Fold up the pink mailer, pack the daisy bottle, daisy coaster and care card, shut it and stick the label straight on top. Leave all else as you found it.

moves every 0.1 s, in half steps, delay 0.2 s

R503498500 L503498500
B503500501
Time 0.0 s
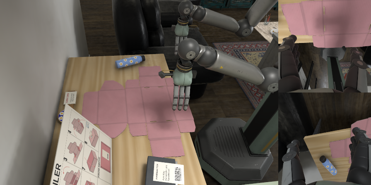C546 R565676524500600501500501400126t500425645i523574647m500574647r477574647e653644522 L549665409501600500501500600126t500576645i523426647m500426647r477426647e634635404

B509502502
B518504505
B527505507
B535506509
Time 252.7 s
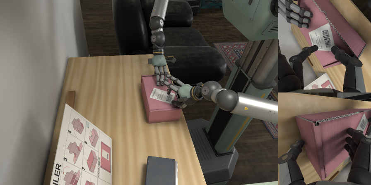C546 R533696464506579439515439422104t500438645i523560647m500560647r477560647e543595567 L546683421450571549547570446032t500526645i523398629m500476646r477397629e649629348

Rm500495501r500494502 L508486506517502514500t500498499
Lt500496499
L504494507506500503500t500493498
Ri500495500 Lt500492498
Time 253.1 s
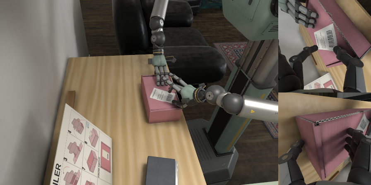C546 R533696464506579439515439422104t500438645i523560647m500560647r477560647e543595567 L547681421445563555541577452038t500531646i523398629m500476646r477397629e655627348

Lt500490498
Rr500494501 Lt500490498
L503494506507500504500t500489498
Ri500495501 L503490506511500508500t500488497
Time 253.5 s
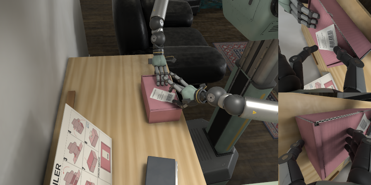C546 R533696464506579439515439422104t500438645i523560646m500560647r477560647e543595567 L547681421443560556539580454038t500531646i523398629m500476646r477397629e656627348

L503490508513502510500t500488497
L501492510511502508500t500488497
L496494504507500507500t500491498
Ri500495502 Lt500496500
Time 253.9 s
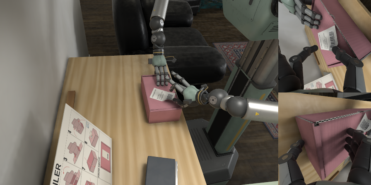C546 R533696464506579439515439422104t500438645i523560646m500560647r477560647e543595567 L548679422441555560535584458032t500526644i523398629m500476646r477397629e658626348

Lt500504501
Lt500507502
hold
Ri500494501
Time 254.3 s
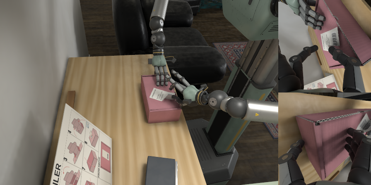C546 R533697464506579439515439422104t500438645i523561646m500560646r477560646e543595567 L547679423440551561533586461025t500519643i523398629m500476646r477397629e659626349

L503500500
L504500499
Ri500493501
Rm500494501
